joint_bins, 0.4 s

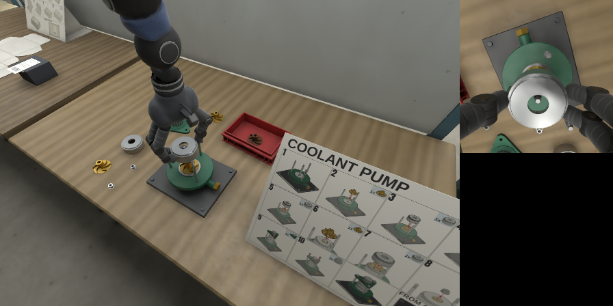R joints 31 130 -78 122 -40 11 5, 189 -803 152, 1 0 -100, 6 100 0, 64, tips 0 -43 172, 15 43 175, -15 43 175. Torso joints 744. Base. Camera -190 -650 590, 50 -40 -77, -65 -76 -2

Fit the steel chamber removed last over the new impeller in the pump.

128 114 116 123 137 116 127 82 128 128 128 128 128 128 128 128 128 128 128 128 128
